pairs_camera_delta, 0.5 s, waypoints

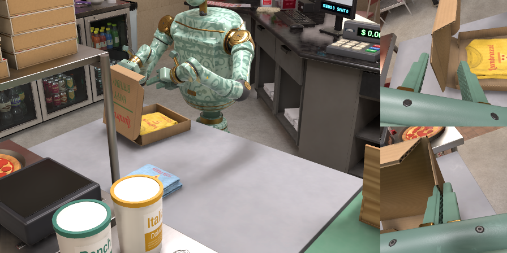R -352 -213 2137, -69 62 -37, -65 -31 69, 2. L -145 -171 1885, -72 20 66, 69 18 70, 44. Base. Camera 1810, -1 -90 -43

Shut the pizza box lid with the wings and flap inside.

R: position x=+0 y=+0 z=+0 rotation rx=-0.5 ry=+0.2 rz=-0.2 grip=-2 | L: position x=-26 y=+45 z=-1 rotation rx=+6.0 ry=+4.9 rz=-15.8
